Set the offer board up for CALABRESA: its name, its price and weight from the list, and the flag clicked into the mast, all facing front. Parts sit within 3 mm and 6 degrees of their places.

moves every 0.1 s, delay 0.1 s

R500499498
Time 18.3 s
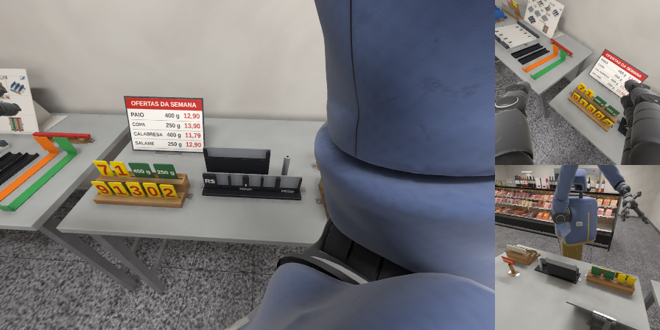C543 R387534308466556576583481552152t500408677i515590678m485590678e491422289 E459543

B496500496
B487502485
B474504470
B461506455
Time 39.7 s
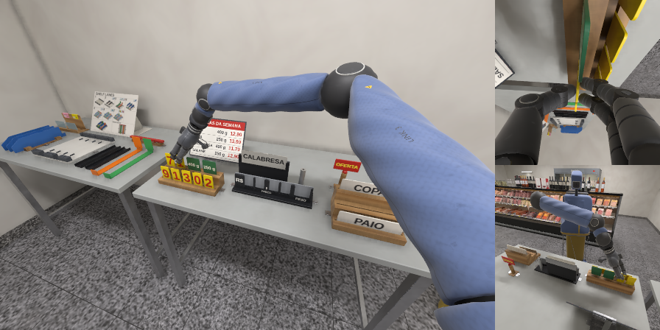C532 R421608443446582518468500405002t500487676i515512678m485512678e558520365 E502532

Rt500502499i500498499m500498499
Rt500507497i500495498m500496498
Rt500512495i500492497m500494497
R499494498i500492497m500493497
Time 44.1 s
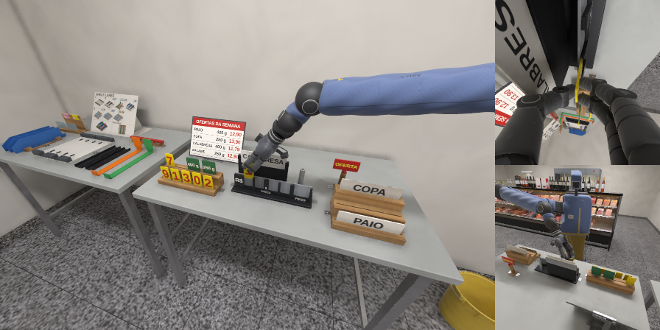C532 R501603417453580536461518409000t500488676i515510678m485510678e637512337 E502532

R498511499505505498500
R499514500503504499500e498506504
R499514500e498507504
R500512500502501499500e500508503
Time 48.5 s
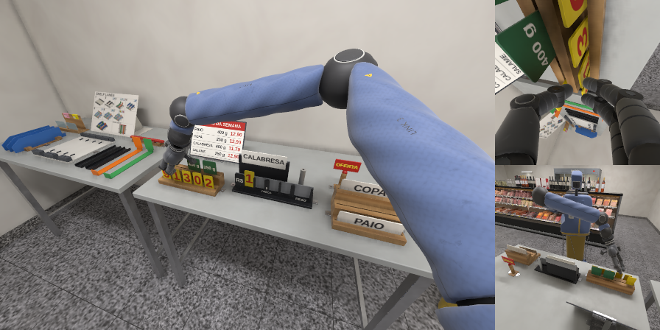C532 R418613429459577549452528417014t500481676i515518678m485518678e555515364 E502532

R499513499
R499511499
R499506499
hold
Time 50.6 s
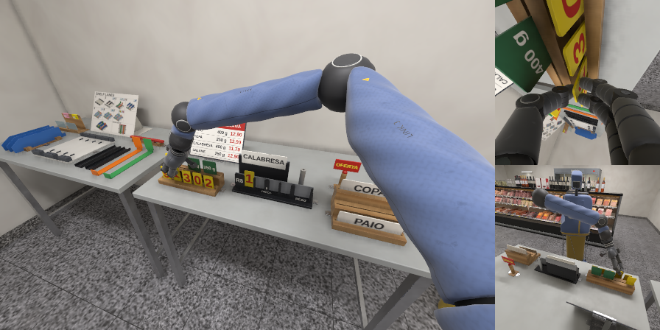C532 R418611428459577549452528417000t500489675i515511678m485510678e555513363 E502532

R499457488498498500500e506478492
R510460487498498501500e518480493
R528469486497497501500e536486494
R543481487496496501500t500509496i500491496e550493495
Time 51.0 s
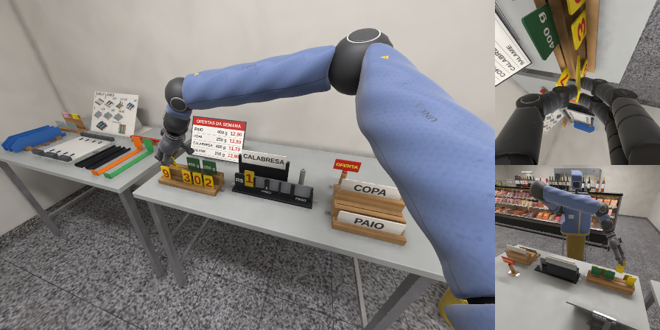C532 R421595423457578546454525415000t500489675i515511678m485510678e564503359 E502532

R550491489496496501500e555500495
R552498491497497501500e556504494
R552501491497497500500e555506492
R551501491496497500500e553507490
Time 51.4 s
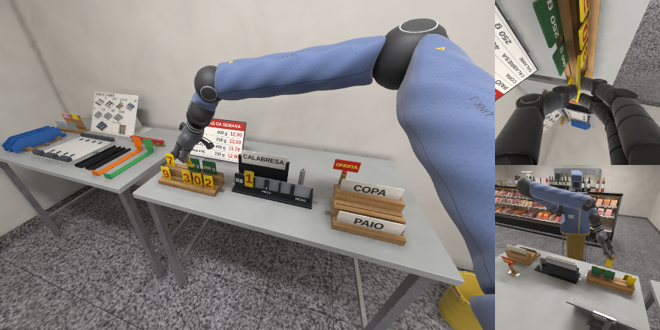C532 R442591419454579541458521412000t500489675i515511678m485510678e587503356 E502532

R550500490496497500500e552507488
R549500491497497500500e551509487
R548499491497497501500e550507484
R548500491496497501500
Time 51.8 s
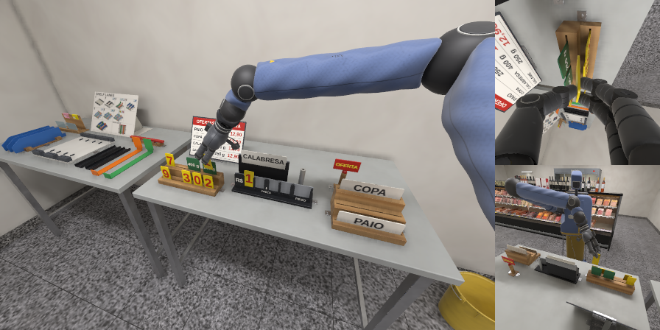C532 R463591415452580535462517409000t500489675i515511678m485510678e609505350 E502532

R548499492497497500500
R547499492497497500500
R546499491497497500500e542508479
R546499491497497500500e540506477
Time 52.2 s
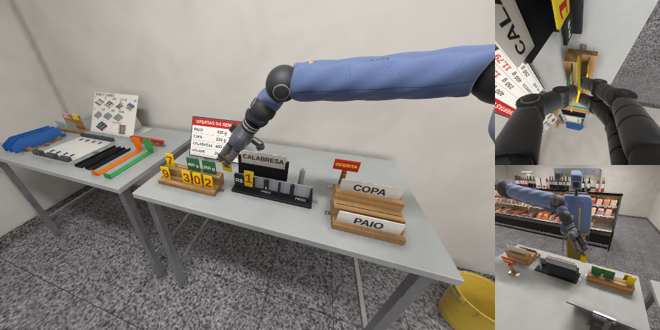C532 R484591412449581530465513407000t500489675i515511678m485510678e628508341 E502532

R545499492497497500500e540507476
R545500493497497500500e537510477
R544502494497497500500e534509477
R536506498497498500500t500508497
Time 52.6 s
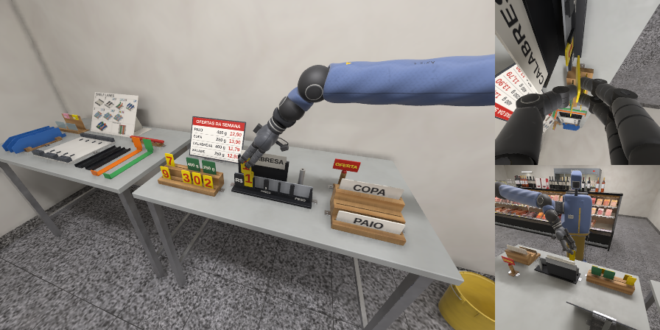C532 R503592409448582525469509405000t500489675i515511678m485510678e644511331 E502532

R522512503
R510513505
R502507503500499500500
hold
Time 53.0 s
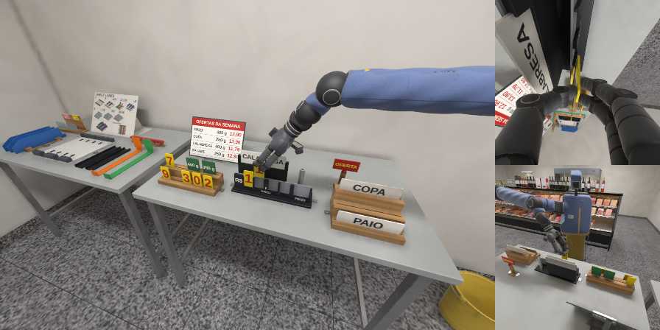C532 R512596410447582522471507405000t500489675i515511678m485510678e647514329 E502532

hold
hold
hold
R498502501500500499500
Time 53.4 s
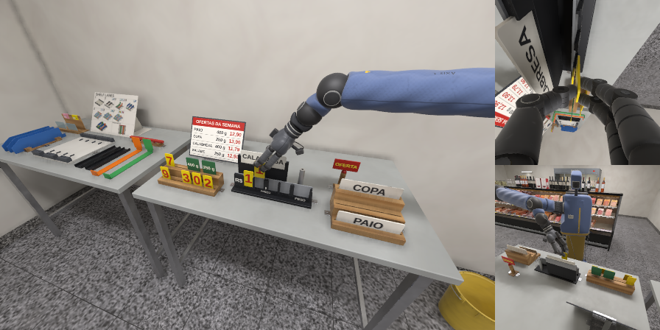C532 R512597410447582522471507404000t500489675i515511678m485510678e648514329 E502532

R498505503500499499500
R499505504
R500503503
R500501502501500500500
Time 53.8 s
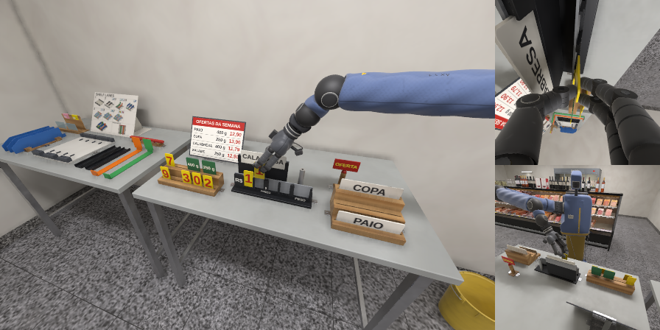C532 R512599412447582521472507404000t500489675i515511678m485510678e647515330 E502532

R500501502502501499500
R499503500504503499500
R498506499507506499500
R499507498508507498500
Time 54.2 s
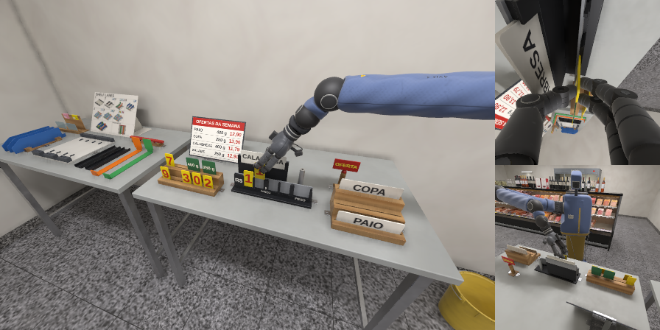C532 R512601413448582526469511405000t500489676i515511678m485510678e647516330 E502532

R499507499508508498500
R499506499507508498500
R499507499506507498500e499500501
R499510500504505499500
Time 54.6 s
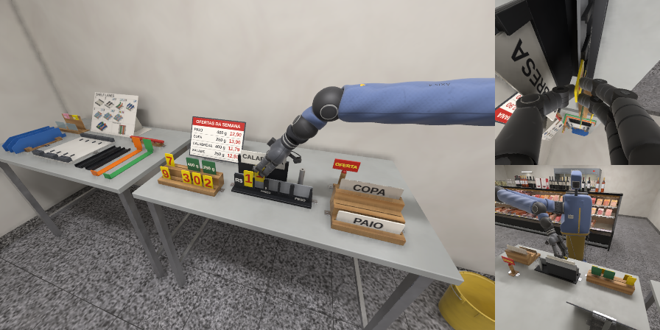C532 R513604413454579540460522411000t500488676i515511678m485510678e647516330 E502532

R499514500
R499515500502502500500
R499513500502502499500
R499510499503503499500
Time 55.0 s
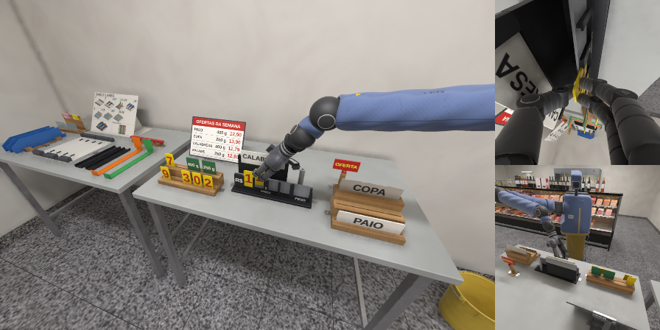C532 R513610413457578545456525414000t500488676i515511677m485510678e647519332 E502532

R498506499505504499500
R499502499504503499500
R499500500
hold
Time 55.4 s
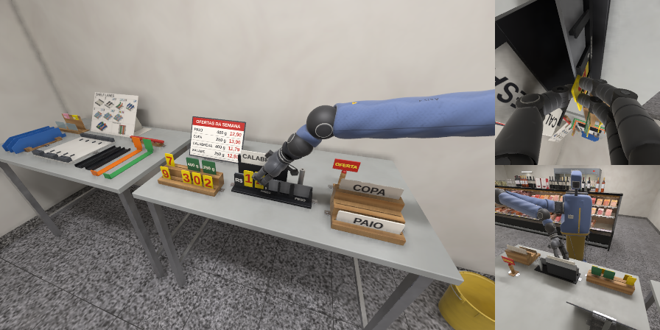C532 R513612413459577550453529417001t500487677i515511677m485510678e646520332 E502532

hold
Rt500508497i500493498m500494498
R499500500t500503499i500498499m500498499
R499499500t500499500i500501500m500501500
R499496500t500498500i500502500m500502500
R499487500t500497500i500503500m500503500e500492497
R498476500t500496500i500504500m500504500
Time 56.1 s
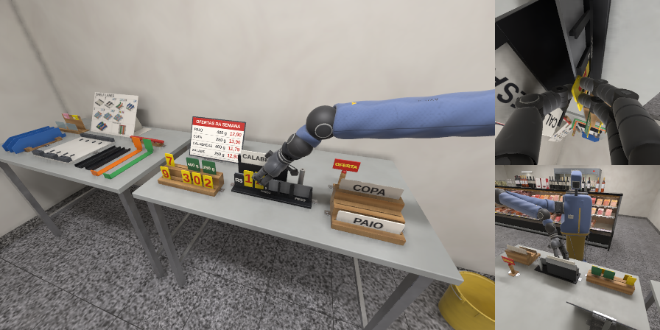C532 R513612413459577550453529417005t500485677i515513678m485513678e646519332 E502532

R495463500t500496500i500504500m500505500
R490458501499500500500
R473468507498499500500e479481510
R457485513496498501500e464488523
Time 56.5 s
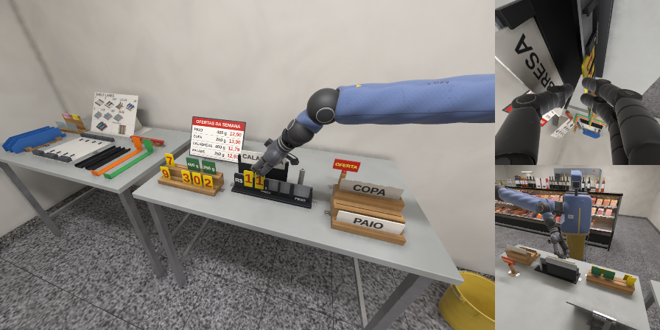C532 R510597414459577549453528417014t500481677i515517678m485517678e641510333 E502532

R446495517496497501500e457495529
R446498517496497501500e457500529
R447498516496497501500e457502527
R448498516497497502500e457504525
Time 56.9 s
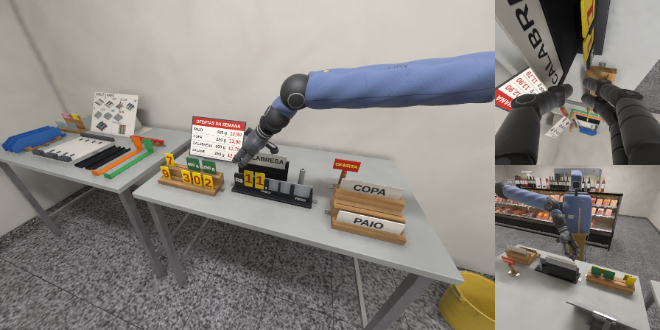C532 R488596421456579542456522413015t500481677i515518678m485518678e622508344 E502532

R447498516497498502500e456505524
R447497516497498502500e454505523
R446498516497497501500e453506521
R447499516497497501500e452508519
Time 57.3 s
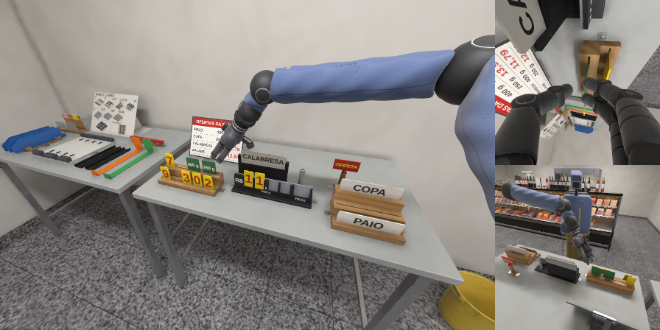C532 R466595429453581536459516410015t500481677i515518678m485518678e602509354 E502532

R447499517497498502500e451508517
R447498516497498502500
R447498516497497502500
R447498516497497502500
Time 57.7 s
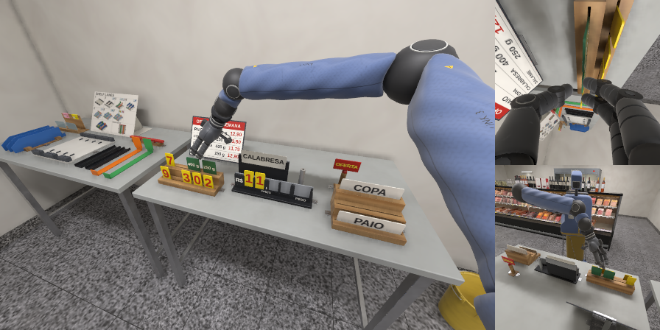C532 R443595436450582529463510408015t500481677i515518678m485518678e580511361 E502532

R447498517497498502500
R447498517497498502500e441509507
R448499516497498501500
R451499514497498501500
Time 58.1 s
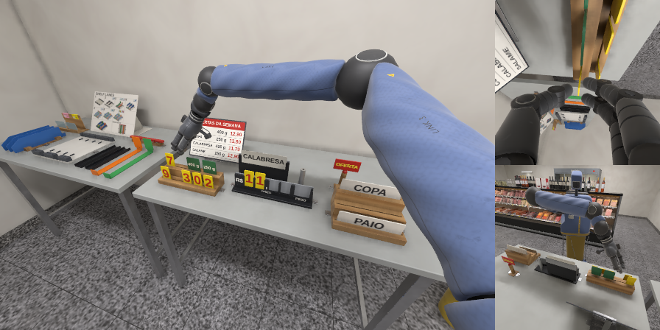C532 R421595443447582522466503406015t500481677i515518678m485518678e555515363 E502532

R464505510
R479510506500499501500
R492508502
hold
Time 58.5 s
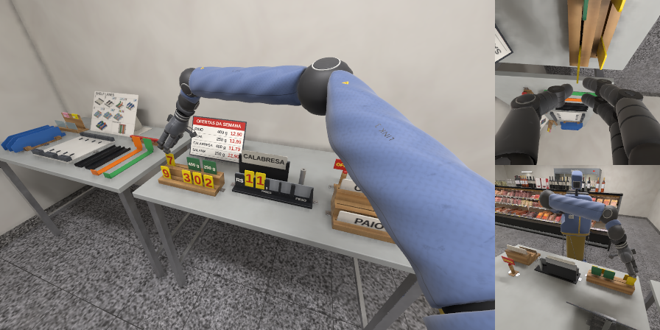C532 R408598447446582518469500405015t500481677i515518678m485518678e543519364 E502532

hold
hold
R499506499
R499513500
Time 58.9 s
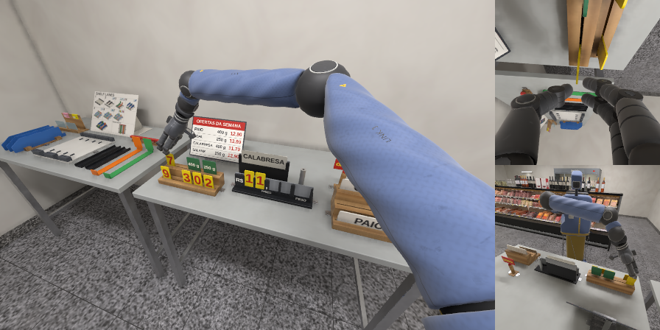C532 R408599447446582518469500405015t500481677i515518678m485518678e543520364 E502532

R500516500
R500514500
R500513499
R500512498
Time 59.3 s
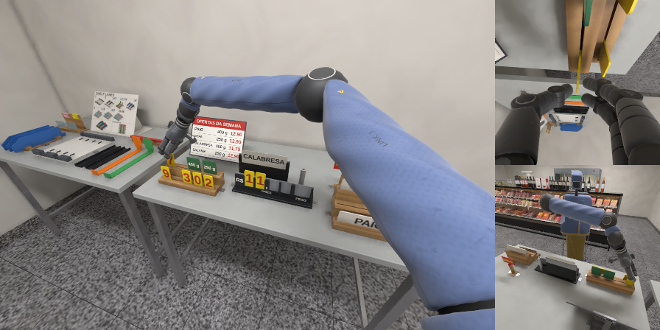C532 R408606448446582518469500405015t500481677i515518678m485518678e543524365 E502532

R500507498
hold
R499498499
hold
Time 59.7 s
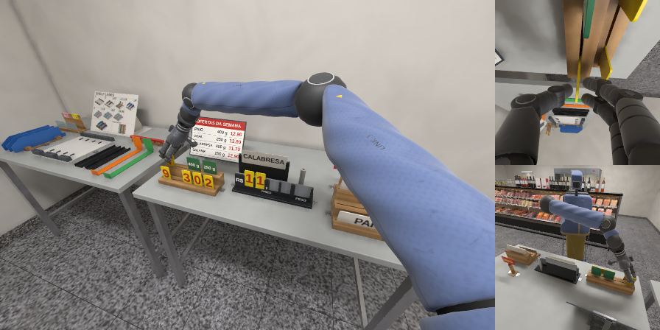C532 R408608447446582518469500405015t500481677i515518678m485518678e544525365 E502532

Rt500505500i500496500m500496500
Rt500506500i500495500m500495500
Rt500506500m500495500
Rt500506500i500495500m500495500
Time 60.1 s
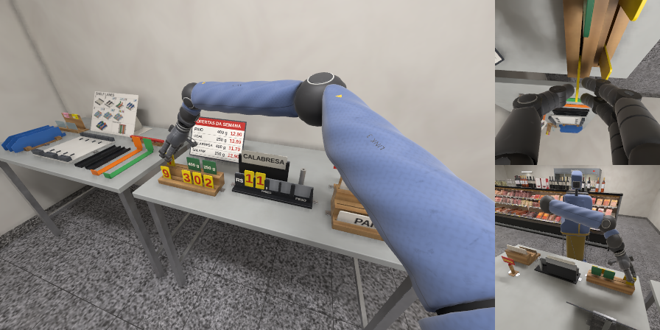C532 R408608447446582518469500405007t500485677i515514678m485515678e543525365 E502532

Rt500506500i500495500m500495500
Rt500501500i500495500m500495500
Rt500504498i500498499m500497499
Rt500508496i500495497m500495497
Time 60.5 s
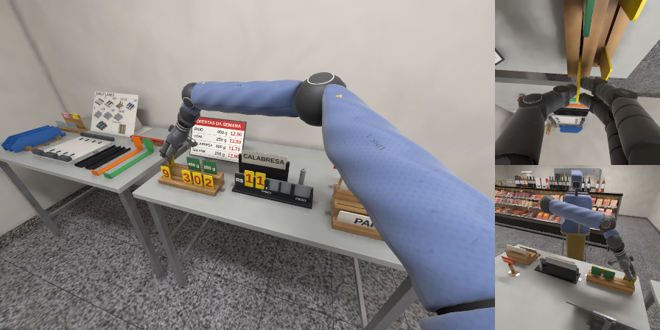C532 R408608447446582518469500405001t500488678i515511679m485511679e543525365 E502532

Rt500513494i500492496m500493496
Rt500513494m500492496
R500497499i500491496m500491496
R499489499
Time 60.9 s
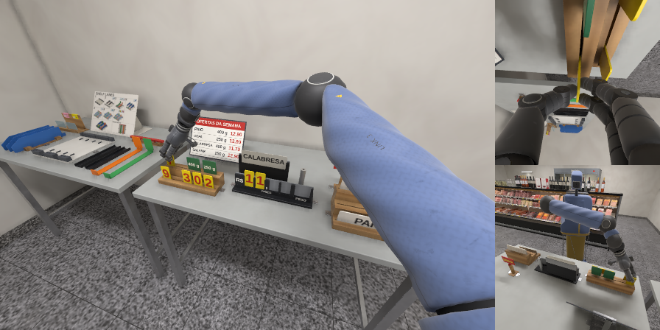C532 R408608447446582518469500405000t500490677i515511678m485511678e543525365 E502532

R499479498
R498469492e498481495
R499463487e502478494
R510464482
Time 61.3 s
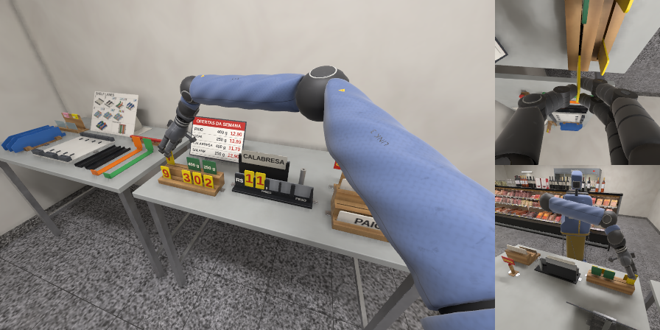C532 R407599446446582519468501405000t500490677i515511678m485511678e545517363 E502532

R526472479501499499500
R541484479
R549494480
R552500482e557498497
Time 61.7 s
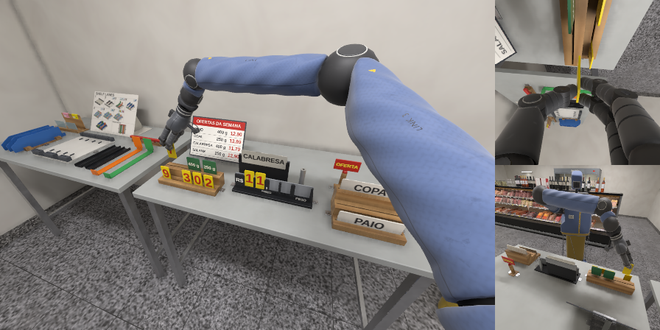C532 R420589438446582520469502405000t500490677i515511678m485511678e564511362 E502532

R551501481500499500500e555499495
R550500481e553498492
R550500481500499499500
R549500482
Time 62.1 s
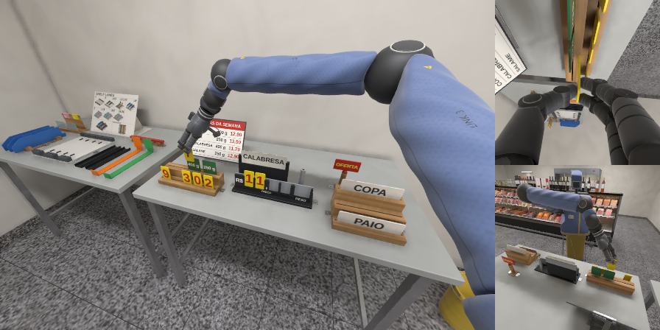C532 R442589430446581520469503405000t500490677i515511678m485511678e587509358 E502532

R549500482
R549500482500499499500
R548500482e547501483
R547500482e544500482
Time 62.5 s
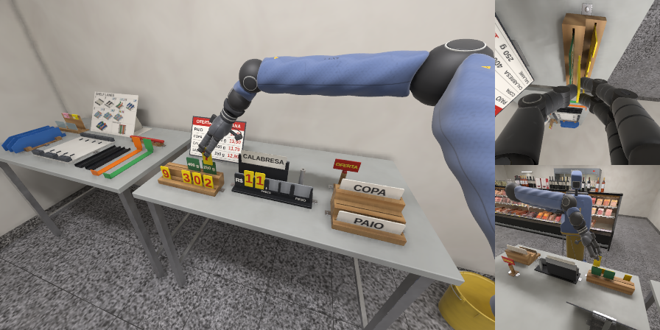C532 R463589423446582521470504405000t500490677i515511678m485511678e608510352 E502532

R546499483e543502481
R546499483500500499500e544504479
R546500483e542505478
R545499483500499499500e542504476
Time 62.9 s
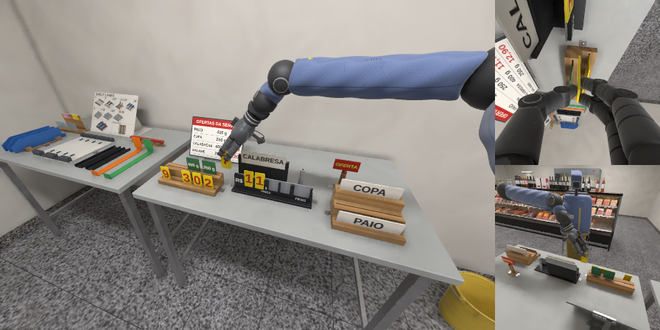C532 R483589416446582522470505405000t500490677i515511678m485511678e627510342 E502532

R545499483e540505475
R545499483e539506474
R544499484500499499500e538506473
R544499484e538506471
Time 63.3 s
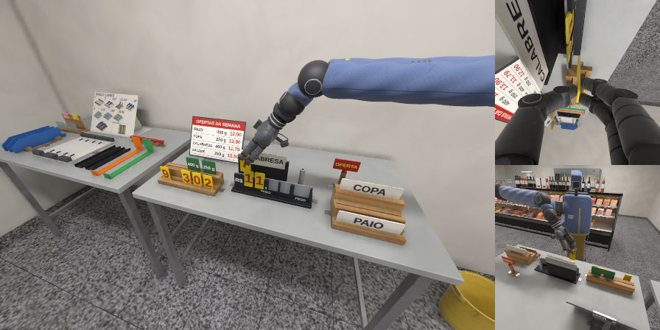C532 R503589409447582522470506405000t500490677i515511678m485511678e644512331 E502532

R543501484e535507471
R540505488500500500500e532510473
R535510494
R524515501500500499500
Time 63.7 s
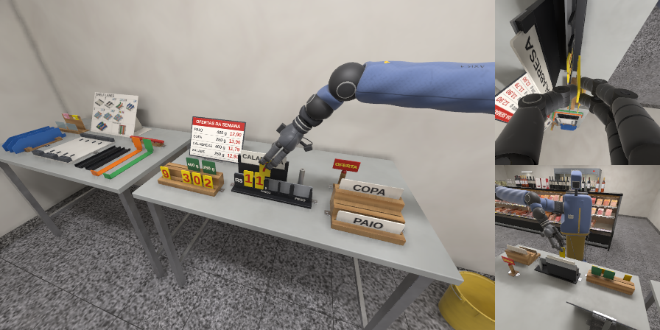C532 R521591404446581522471507405000t500490677i515511678m485511678e657516320 E502532

R512516506
R503510505
hold
hold
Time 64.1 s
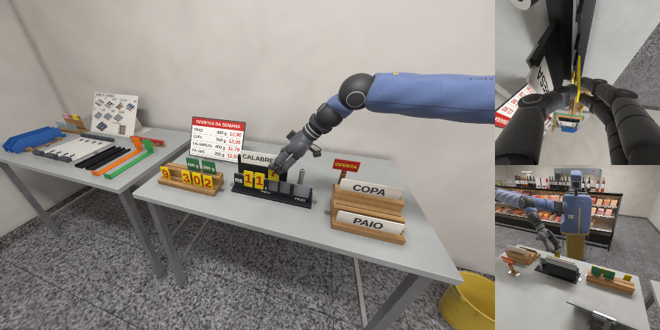C532 R526597406447582522471507405000t500490677i515511678m485511678e658518319 E502532

hold
hold
hold
hold
hold
